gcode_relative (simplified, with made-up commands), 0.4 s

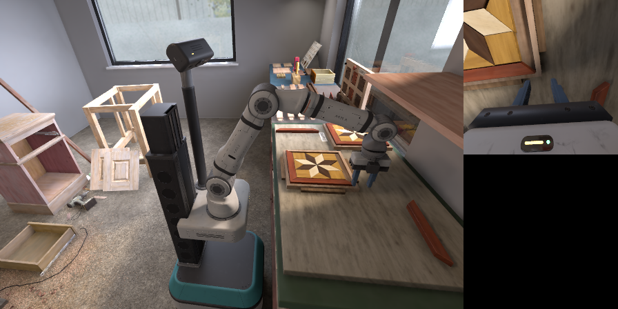R 599 -41 77, -1 1 -100, 100 -4 -1, 41. Base. Camera 247 -730 630, -15 83 -54, 99 14 -5

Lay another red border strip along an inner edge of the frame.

G91 G1 X74.1 Y-54.2 Z-0.3 A0.0 B-0.1 C-1.2 S41.2
